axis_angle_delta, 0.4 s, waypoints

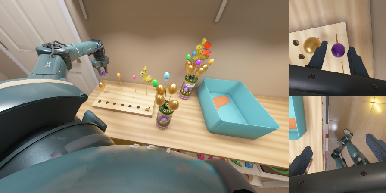R 409 -378 484, -1 0 -100, -70 -72 1, 110. L 424 701 187, -1 15 -99, 100 4 0, 42. Base. Head 37 46. Camera 94 48 600, 56 42 -72, 60 -80 0

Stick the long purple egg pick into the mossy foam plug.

right position: 0.0 0.1 0.1
left position: 0.2 0.1 -1.6; rotation: 0.07 -0.91 -0.41 0.1
base: 0.0 0.0 0.0
